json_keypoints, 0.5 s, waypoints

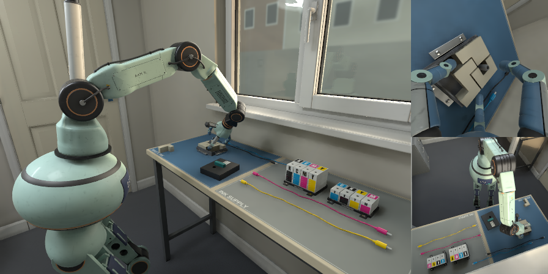R 510 315 54, -24 64 -73, 66 65 36, 91, tips 0 -55 147, 42 24 146, -48 28 147. Base. Camera 154 -797 458, 25 92 -31, 96 -28 -3
{"arm": {"points": [538.4, 238.3, 140.9, 473.0, 279.1, 33.5, 546.7, 351.7, 73.6], "thumb": [0.0, -55.5, 146.6], "index": [42.5, 24.4, 146.2], "middle": [-48.5, 27.9, 146.7]}, "base": [0.0, 0.0, 0.000]}

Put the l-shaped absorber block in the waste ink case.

{"arm": {"points": [536.0, 238.7, 165.6, 469.3, 279.6, 58.2, 544.9, 353.6, 99.6], "thumb": [0.0, -54.8, 146.6], "index": [47.4, 27.2, 146.7], "middle": [-47.4, 27.4, 147.1]}, "base": [-0.1, -0.2, 0.000]}
